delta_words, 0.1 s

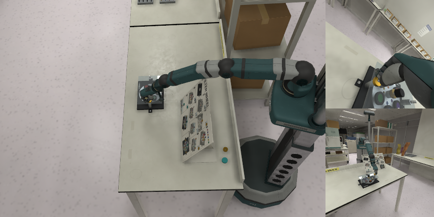R -179 1582 1019, 0 100 0, -98 -1 18, 0, tips 27 59 112, 17 55 122, 6 45 62. Base. Camera 2565, -5 85 52, 100 6 0

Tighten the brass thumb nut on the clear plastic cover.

R right 8 up 1 away 6 tipaway 0 open 9t492470511i502509502m500499501
